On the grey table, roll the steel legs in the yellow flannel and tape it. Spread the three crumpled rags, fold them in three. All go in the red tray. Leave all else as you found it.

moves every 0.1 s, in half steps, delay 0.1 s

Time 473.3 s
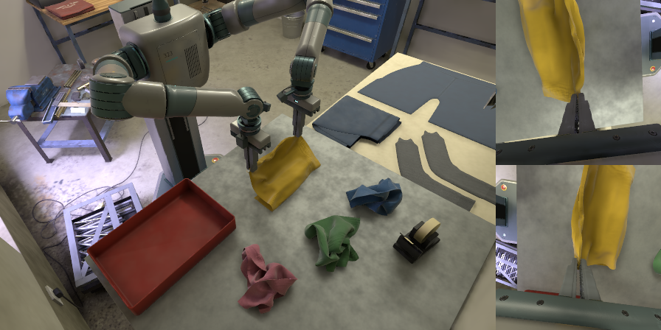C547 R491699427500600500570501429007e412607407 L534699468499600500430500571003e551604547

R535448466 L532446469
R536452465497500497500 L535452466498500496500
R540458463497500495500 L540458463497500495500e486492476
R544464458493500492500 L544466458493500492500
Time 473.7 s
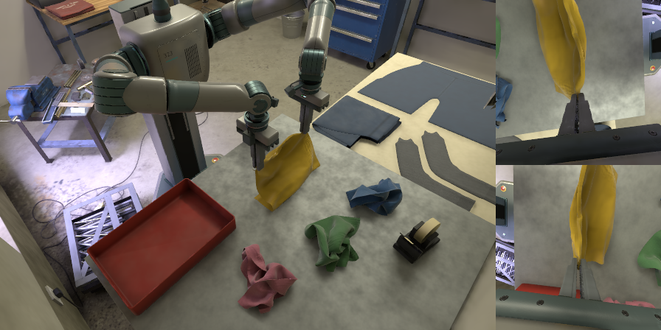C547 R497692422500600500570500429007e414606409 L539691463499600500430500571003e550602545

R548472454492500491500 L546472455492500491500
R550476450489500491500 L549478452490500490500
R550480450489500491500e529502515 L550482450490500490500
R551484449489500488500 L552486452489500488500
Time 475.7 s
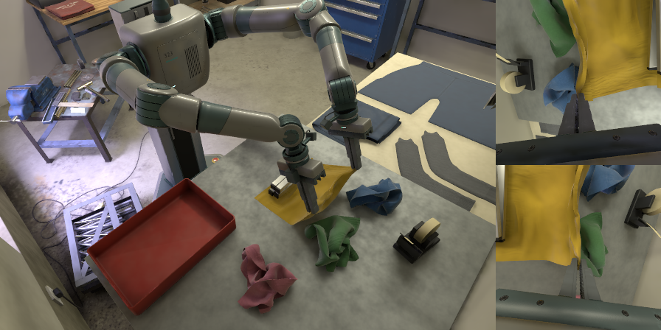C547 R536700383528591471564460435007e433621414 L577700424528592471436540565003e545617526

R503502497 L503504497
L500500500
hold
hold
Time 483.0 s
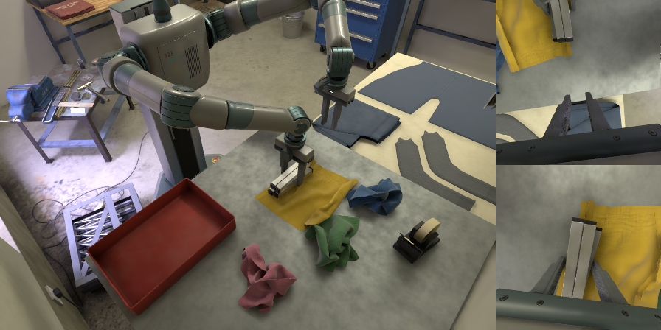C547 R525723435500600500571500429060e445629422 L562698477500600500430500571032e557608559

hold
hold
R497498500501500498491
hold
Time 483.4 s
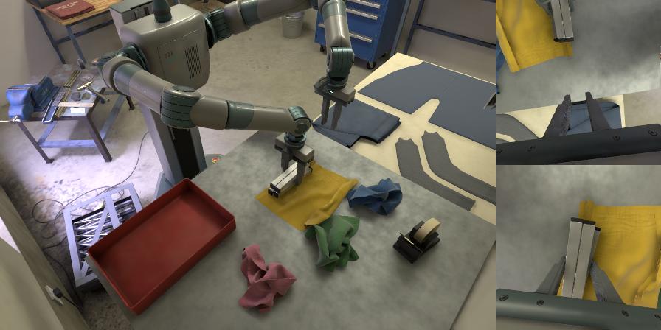C547 R525723435500600500571500429043e445629422 L562698477500600500430500571032e557608559

hold
R497498500500500500500
R497498500500500500460
R497498500500500500460
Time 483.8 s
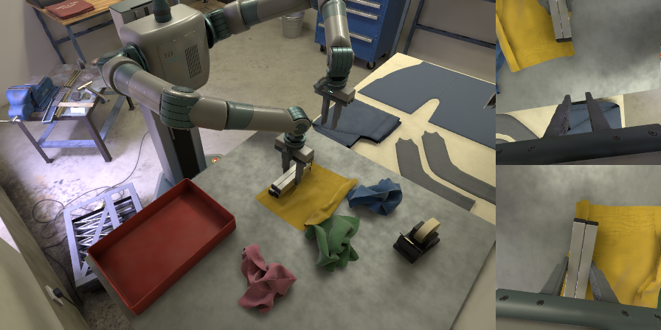C547 R526723434500600500571500429041e445629422 L562698477500600500430500571032e557608559

R497498500500500500460
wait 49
R497494500
R497490500
R497484500
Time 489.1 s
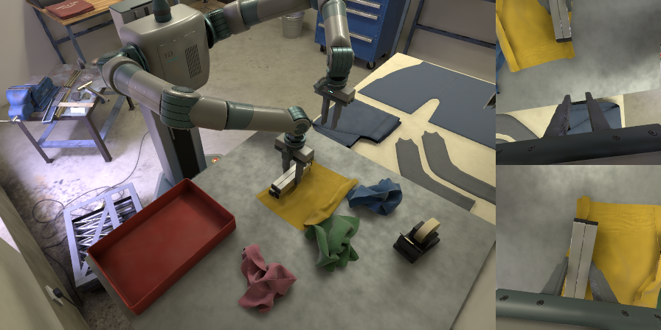C547 R525723434500600500571500429041e445629422 L562698477500600500430500571032e557608559

R497478500
R497474500
R496476499
R496480499
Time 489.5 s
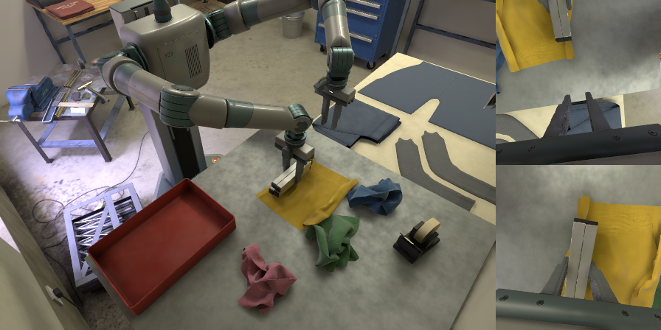C547 R526721434500600500571500429041e445627422 L562698477500600500430500571032e557608560

R497484500
hold
hold
hold
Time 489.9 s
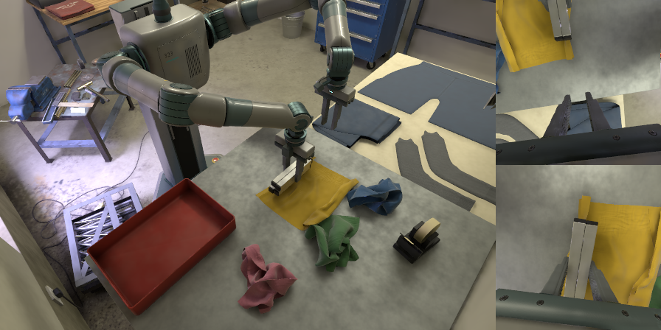C547 R526719434500600500571500429041e444626422 L563698477500600500430500571032e557608560

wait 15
R491482498
R487468497
R479448494
R472438493499500502500
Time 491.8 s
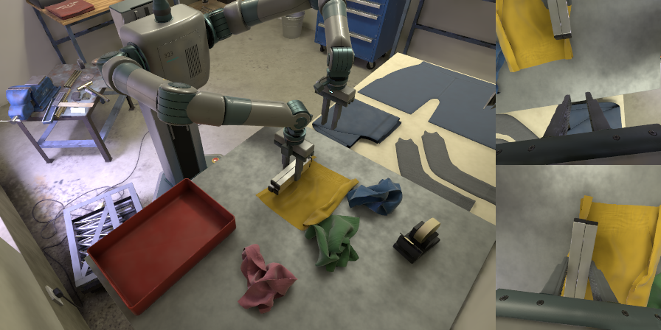C547 R525717434500600500571500429041e443625421 L563699477500600500430500571032e557608560

R463444491499490502500
R458458492499478502500
R453476491500468500500
R451486491500462500500e464492474
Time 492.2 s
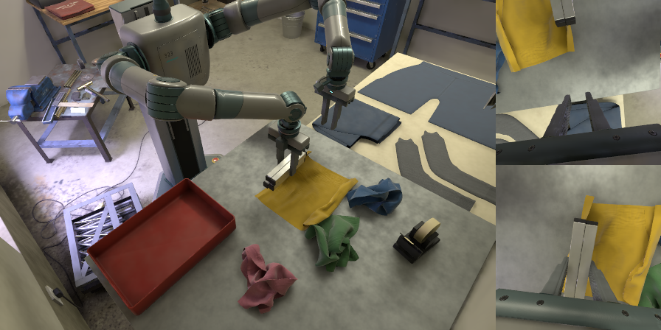C547 R519709433500600499576500434041e439619419 L562698477500600500430500571032e557608560

R449492490500460500500e460492473
R449492490500458500500
R448494491500458500500
R448494491500460500500
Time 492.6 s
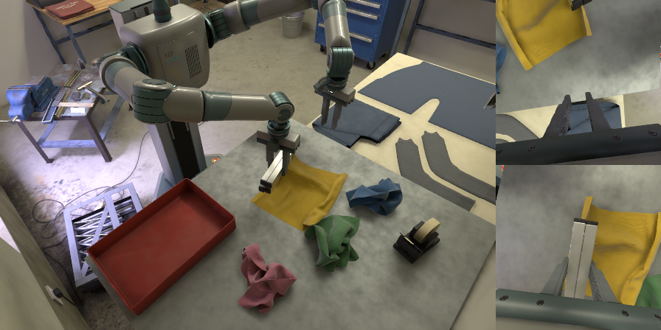C547 R511708431500600499589499454041e431617414 L562698477500600500430500571032e557608559

R448494491500460500500
R448494491500460500500
R448494491502458501500
R448494491500458500500
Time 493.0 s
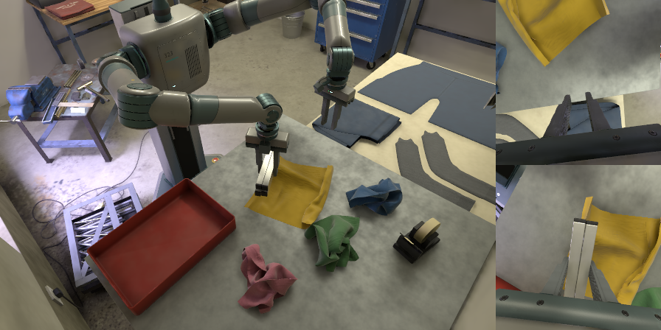C547 R503708430501600499597499476041e424617410 L562698477500600500430500571032e557608559

R449494490500458500500
R449494490500460500500
R451492491499460502500e463498483
R449494493499460502500e461496484
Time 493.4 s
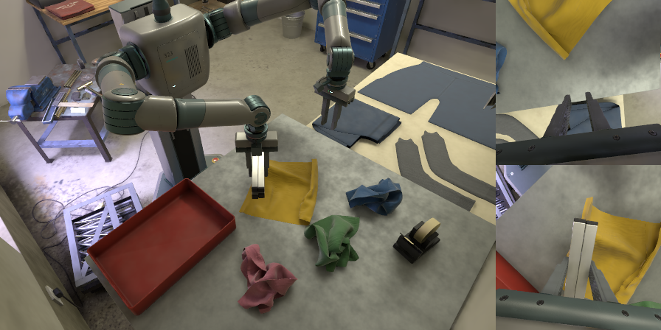C547 R495708428501600500600499500041e416618405 L562698477500600500430500571032e557608559

R448494491499460502500
R448494491500460500500
R448492491500460500500
R449494493500458500500
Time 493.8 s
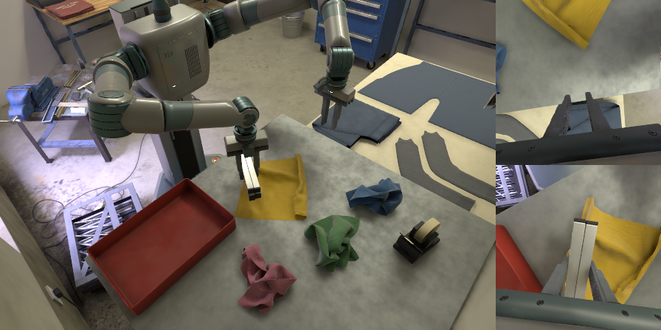C547 R485707426501600499596499526041e406617402 L562698477500600500430500571032e557608559

R449494493500458500500
R448494491502460501500
R446496490502460501500
R445500489499460502500
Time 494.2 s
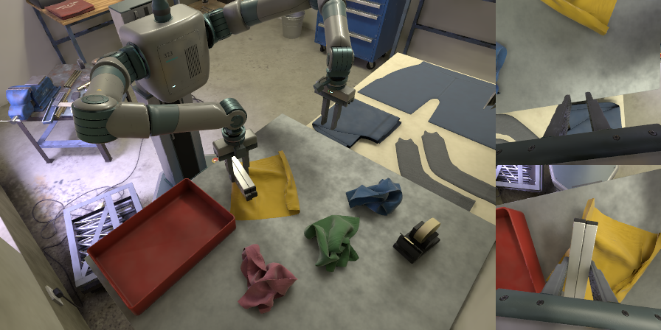C547 R477707425501600500587499549041e398618399 L562698477500600500430500571032e557608559

R440508485499462502500e447506486
R437516483500464500500
R441528484500470500500
R452540487500478500500
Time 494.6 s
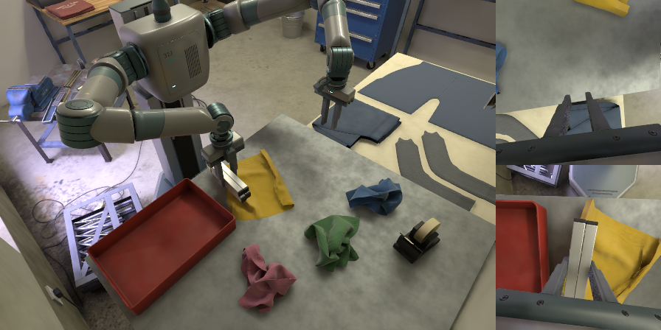C547 R469709422501600500576500564041e391619397 L562698477500600500430500571032e557608559

R469550493500486500500
R486552499
R494546501
R499532502
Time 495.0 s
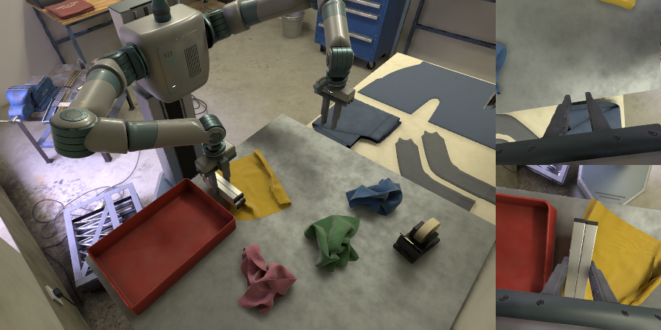C547 R464718421500600500571499571041e386625396 L562698477500600500430500571032e557608559

R499518502
hold
hold
hold
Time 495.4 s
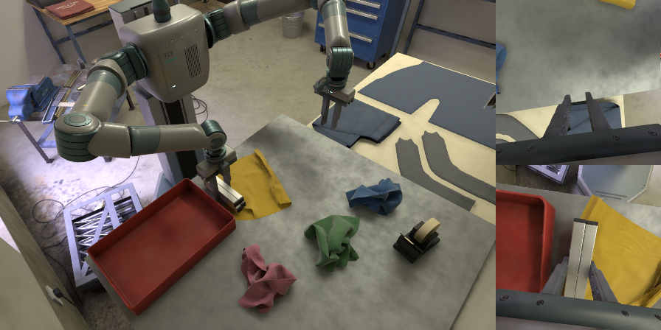C547 R464722421500600500571499571041e387628395 L562698477500600500430500571032e557608559

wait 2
R497496503
R497498503
R499500502
R499502502
R499502502
R499502502
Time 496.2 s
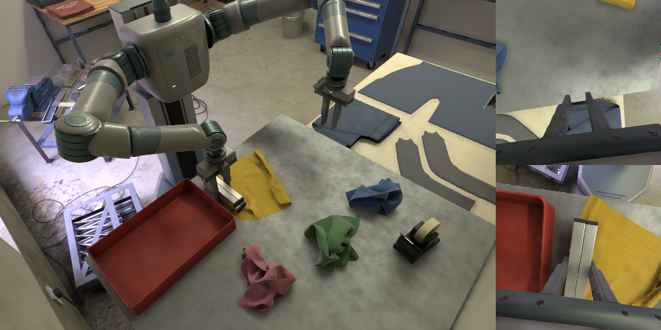C547 R464723421501600500571499571041e387628395 L562698477500600500430500571032e557608559

R499502502
R499502502
R499504502
R499506502
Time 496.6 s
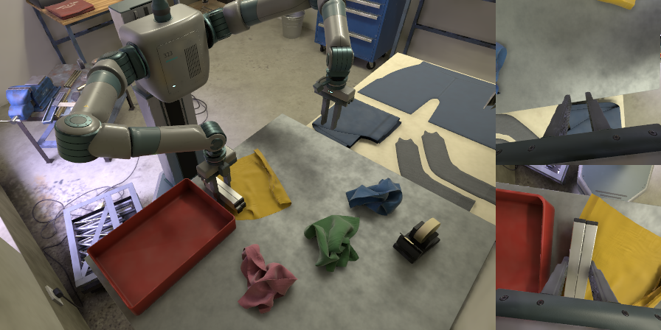C547 R464723421501600500571499571041e387629395 L562698477500600500430500571032e557608559

R499498502
hold
hold
hold
hold
hold
R499498502
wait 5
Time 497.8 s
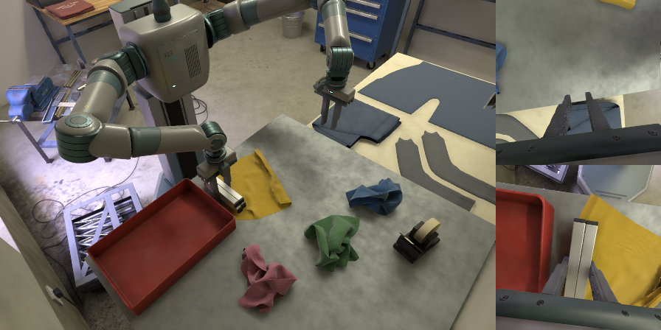C547 R464723421501600500571499571041e387629395 L562698477500600500430500571032e557608559

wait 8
L488500496500494500500
L478502490500486500503
L462504480500474500500
L450506473500466500500
L444506468500462500500
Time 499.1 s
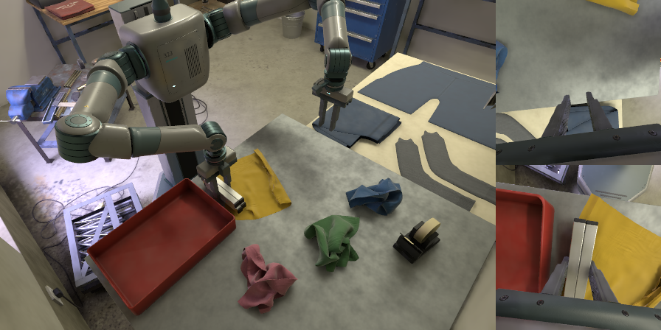C547 R464723421501600500571499571041e387629395 L560699475500600500425500566035e556608557

L439506467500460500500
L441506465498458499500
L441506465498458499504e476486450
L441508465500458500500
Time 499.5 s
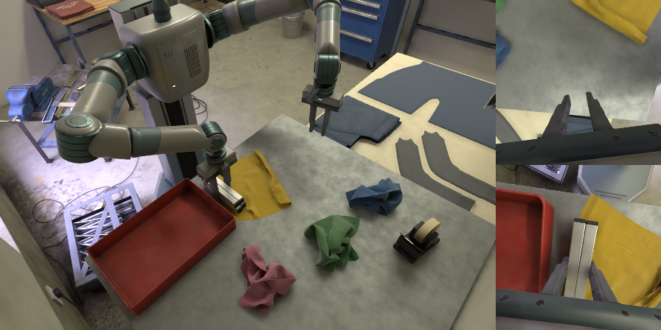C547 R464723421501600500571499571041e387629395 L550700470500600501412500547035e554606551

L439508467500460500500
L439508467500458500500
L441506465498460499500
L441506465499458502500
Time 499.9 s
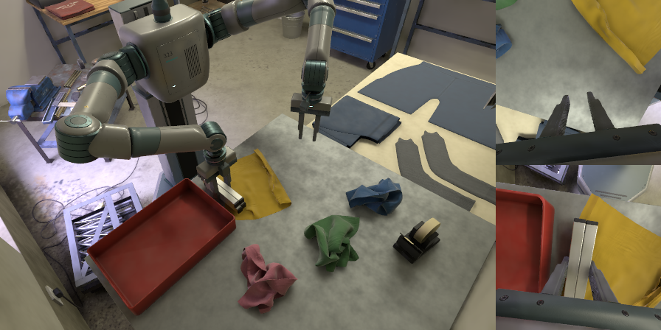C547 R464723421501600500571499571041e387629395 L539702463500600501402500522039e548603541

L441506465499458502504
L442508466499458502500
L441508468498460499500e466490447
L441508468498460499500e463490447
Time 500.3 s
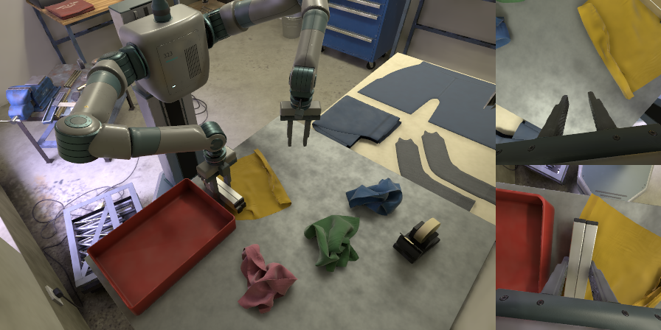C547 R464723421501600500571499571041e387629395 L530703458500600500400500501043e545602535

L439506467500460500503e461490446
L439508467500458500500
L442510466500460500500
L444522471500466500500
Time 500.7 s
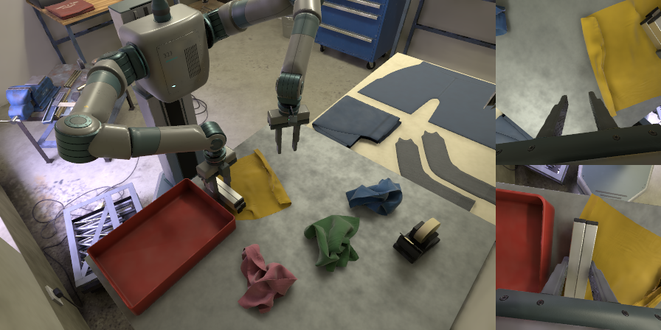C547 R464723421501600500571499571041e387629395 L519705451500600501403500474046e536599524

L447534473499476502500
L450550476
L457560481
L467564487498498499500e492550463
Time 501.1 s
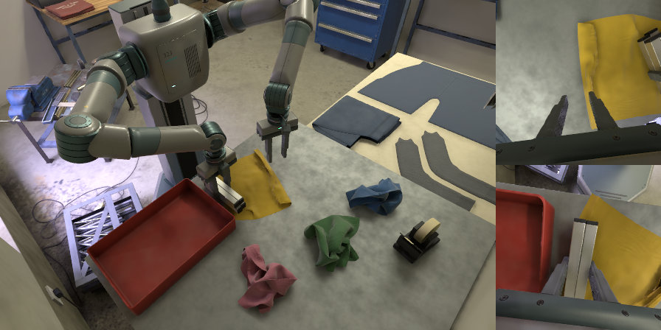C547 R464723421501600500571499571041e387629395 L510711447500600501408500461046e532602517

L479562494e506560474
L491552498
L496540502
L500522503
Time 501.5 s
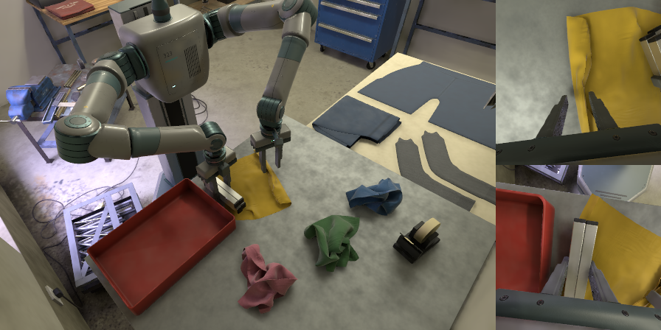C547 R464723421501600500571499571041e387629395 L507721445500600500408501461046e532609514

hold
hold
L500500503
hold
hold
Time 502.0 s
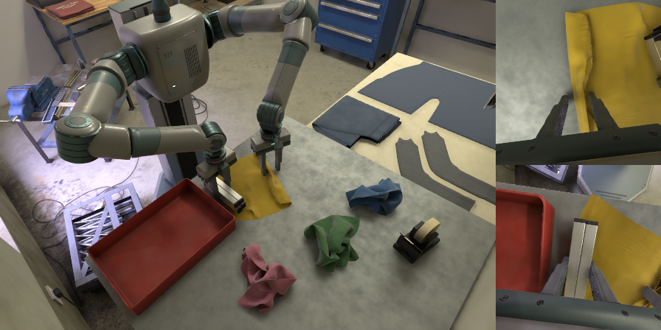C547 R464723421501600500571499571041e387629395 L507724445500600500408500461046e532611513

hold
hold
L502498504
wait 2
L501498506
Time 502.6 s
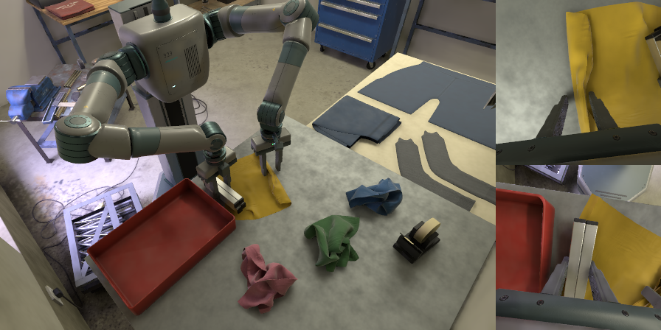C547 R464723421501600500571499571041e387629395 L507724445500600500408500461046e532611513

hold
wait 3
L499500502
hold
L499502502
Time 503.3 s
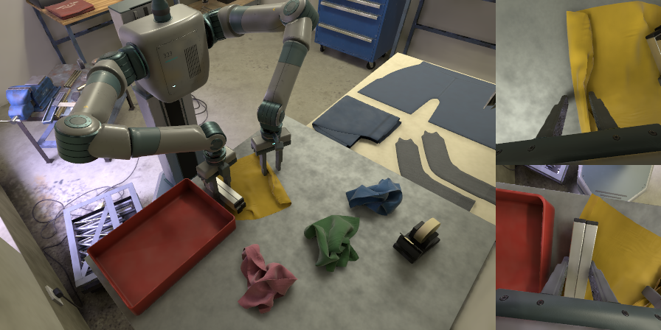C547 R464723421501600500571499571041e387629395 L507724445500600500408500461046e533611513

L500502503500500500493
L500502503
L500500503500500500492
hold
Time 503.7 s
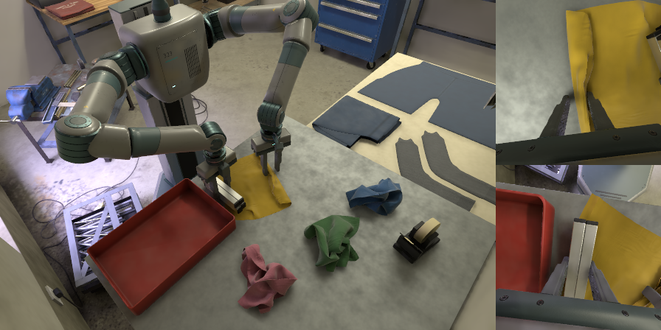C547 R464723421501600500571499571041e387629395 L507725445500600500408500461030e533611513

L500500503500500500493
hold
L500500503500500500492
hold
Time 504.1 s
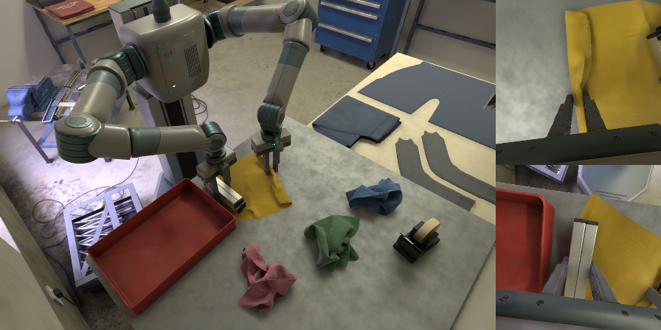C547 R464723421501600500571499571041e387629395 L507725445500600500408500461015e532612513

hold
hold
L500502503
hold
hold
hold
hold
hold
L500500503
hold
L500502503
hold
hold
hold
hold
L500500503
hold
L500502503
hold
hold
hold
hold
hold
hold
L500500503
hold
L500502503
hold
hold
hold
hold
hold
hold
hold
L500500503
hold
L500502503
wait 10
L500500503
L500500503500500500492
L500502503
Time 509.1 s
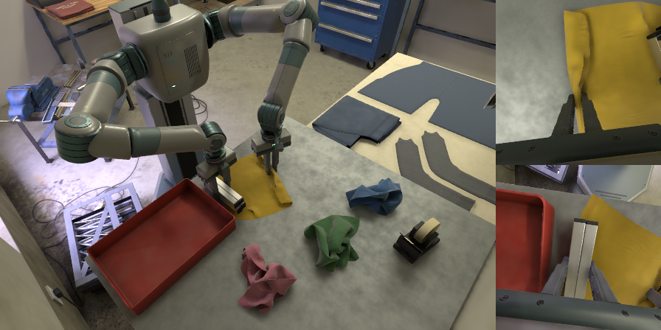C547 R463723421501600500571499571041e387629395 L507725445500600500408500461008e533612513

hold
L499502504500500500503
L499502504500500500495
hold
